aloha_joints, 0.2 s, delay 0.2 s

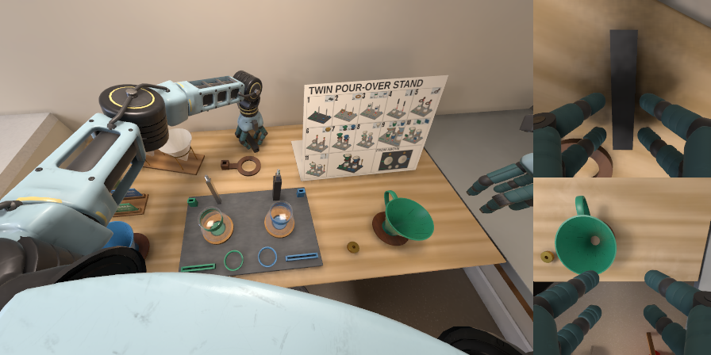R joints 115 90 -95 120 100 -107 104, 362 -381 1020, 0 0 -100, 30 -95 0, 40, tips 19 -28 131, 19 28 131, -19 29 131, -19 -28 131. L joints 86 18 -106 50 -81 74 -20, 604 170 808, -1 0 -100, 64 -77 -1, 29, tips 18 23 131, 19 -23 131, -19 -23 131, -19 23 131. Torso joints 650. Base. Head 12 57. Camera 122 13 1336, 53 11 -84, 20 -98 0
[1.494, 0.320, -1.853, 0.865, -1.421, 1.295, -0.346, 0.26, 0.018, 0.023, 0.131, 0.019, -0.023, 0.131, -0.019, -0.023, 0.131, -0.019, 0.023, 0.131, 2.009, 1.568, -1.664, 2.098, 1.750, -1.861, 1.823, 0.35, 0.019, -0.028, 0.131, 0.019, 0.028, 0.131, -0.019, 0.029, 0.131, -0.019, -0.028, 0.131, 0.650, 0.000, 0.000, 0.000, 0.202, 1.001]

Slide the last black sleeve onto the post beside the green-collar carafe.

[1.473, 0.310, -1.857, 0.848, -1.427, 1.274, -0.351, 0.27, 0.018, 0.023, 0.131, 0.019, -0.023, 0.131, -0.019, -0.023, 0.132, -0.019, 0.022, 0.131, 2.009, 1.568, -1.664, 2.098, 1.750, -1.861, 1.822, 0.36, 0.019, -0.028, 0.131, 0.019, 0.028, 0.131, -0.019, 0.029, 0.131, -0.019, -0.028, 0.131, 0.650, 0.000, 0.000, 0.000, 0.202, 1.001]
